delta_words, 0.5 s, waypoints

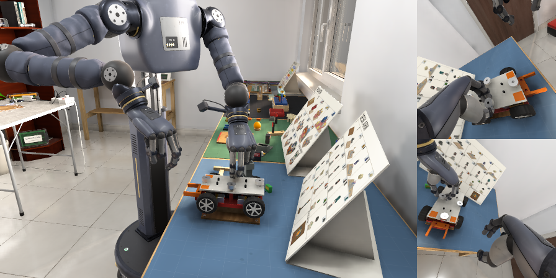R -112 275 624, 0 100 0, 86 0 -51, 36, tips 15 21 124, 24 72 125, 6 72 125, -10 40 66, -21 40 59. L 73 356 739, -2 100 0, -8 0 100, 17, tips 15 -31 124, 24 -63 125, 6 -62 125, -10 -43 56, -22 -42 51. Base. Camera 1216, 0 33 94, 100 0 0

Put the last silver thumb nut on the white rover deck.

R right 0 close 1t501500500i500501500m500500500r500500500l500500499 L down 5 open 2t500502500i500498500m500498500r500501500l501500500
